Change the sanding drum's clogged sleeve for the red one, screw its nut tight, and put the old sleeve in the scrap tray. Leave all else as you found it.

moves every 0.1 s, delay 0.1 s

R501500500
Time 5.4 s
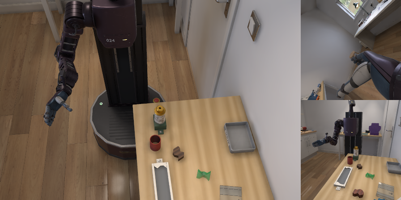C555 R407751414544496410412518456081t513490603i518589604m503590605r489590602l476588586e391777521

Rm500499500
Ri498500500m500484499r500491501l500498501
Ri496500500m500463488r500464495l502480506
Ri496500500m501452468r502446473l505455497
Ri497500500m502463463r502455456l506448474
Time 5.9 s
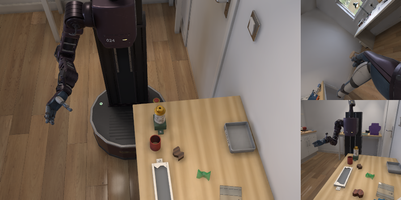C555 R407751414544496410412518456074t513490603i515589604m503563600r489567602l477577590e391777521

Rm502483472l504466460
Rr501496480l502488467
Rm500498494l500499486
Rm500500496r500500496l500500496
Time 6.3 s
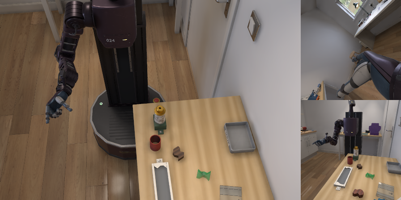C555 R407751414544496410412518456061t513489603i513589604m505537566r492533560l482532553e391777521

R501498500r500501496l500500498
R501493500e499493500
R501486499e500485500
R501478499e500479500
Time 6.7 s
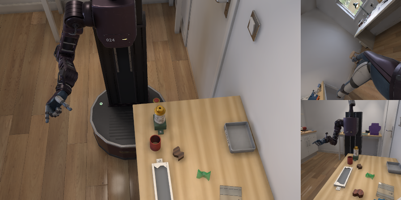C555 R407749414544496410412518456061t513489603i513589604m505537563r492534556l482532550e391776521

R501473500e498477498
R501472500e497477498
R501475500e499477499
R501479500e500478501
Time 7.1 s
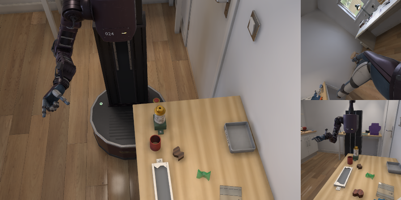C555 R407738414544496410412518456061t513489603i513589604m505537563r492534555l482532550e390767520

R501480500e500478501
R501479500e500478500
R501478500e500478500
R501479500e500479500
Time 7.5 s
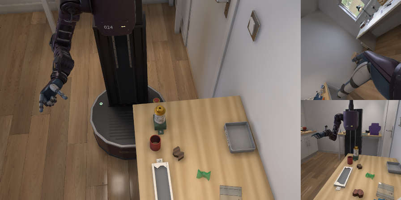C555 R407729414544496410412518456061t513489603i513589604m505537563r492534555l482532550e391756521

R501479499e500479500
R501479499e500479500
R501479500e500478501
R501483500e501479503
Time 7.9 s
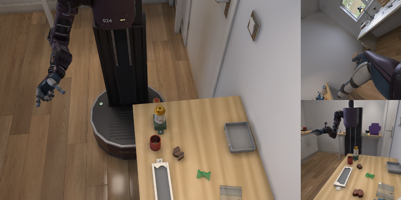C555 R407720414544496410412518456061t513489603i513589604m505537563r492534555l482532550e391747520

R501488500e502482504
hold
hold
hold
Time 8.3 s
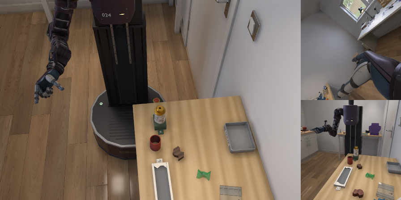C555 R407717414544496410412518456061t513489603i513589604m505537563r492534555l482532550e391742522

hold
hold
B500502502
B498511513
B494526530
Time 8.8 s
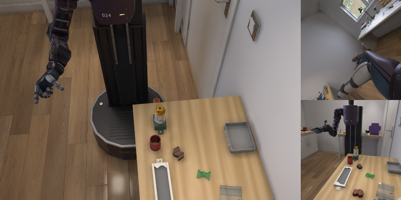C555 R408717414544496410412519456061t513489603i513589604m505537563r492534555l482532550e393743521

B490541548
B488551560
B487555564
B487552560
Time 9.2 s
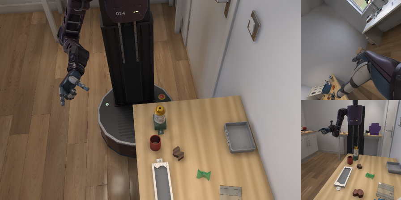C555 R437717412555496416418518445061t513489603i513589604m505537563r492534555l482532550e408743517

B490543550
B493529535
B497514517
hold
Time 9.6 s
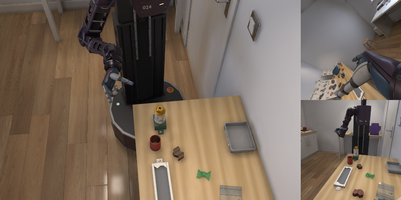C555 R475717417567496426428518434061t513489603i513589604m505537563r492534555l482532550e429743516

hold
hold
hold
hold
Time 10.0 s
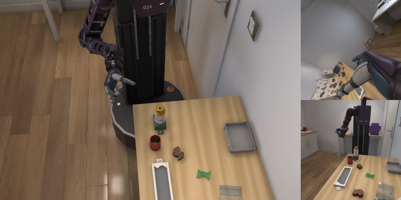C555 R473717416567496426428519434061t513489603i513589604m505537563r492534555l482532550e428743515

hold
hold
hold
R503501500501498503500t500510501i500490501
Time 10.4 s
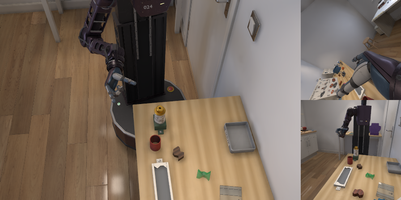C555 R474717416567496426428518433061t513489603i513589604m505537563r492534555l482532550e429743515

R506501501501496507500t500512501i500489501
R508501501501494510500t500513501i500485501
R509502501502492513500t500512500i500489500
R511502500503491515500t500505500i500494500
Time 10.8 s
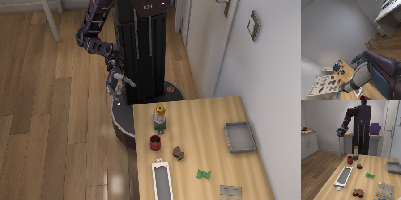C555 R476718417572504430430512429041t513502605i513575605m505537563r492534555l482532550e422740512

R512502500503490516500t500506500i500496500
R512502501503490516500t500512499i500488499m500500499r500500499l500501499
R512502501503490516500t500502500i500499500r500499500l500501500e475477474
R512502501503490517500t500511499i500489499r500500499l500500499
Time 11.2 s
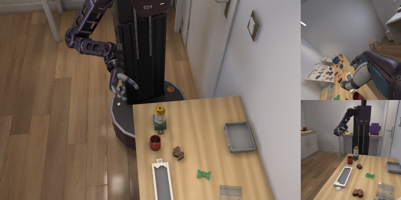C555 R480719417577521439438502422030t513510605i513568605m505537563r492534555l482533550e415734505

R512502501503490517500t500496500i500506500r500500501l500500501
R512503501503490516500m500500501
R512503501503490516500
R513502501503490516500
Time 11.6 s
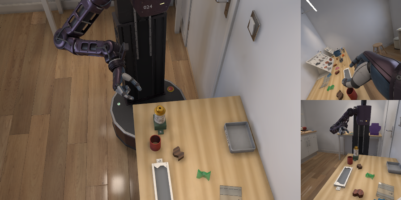C555 R485721418577544453452491413029t513511604i513568605m505537562r492534556l482533550e407724491

R513502501503490516500
R514503501503490516500
R514503501503490516500
R514503501503490517500
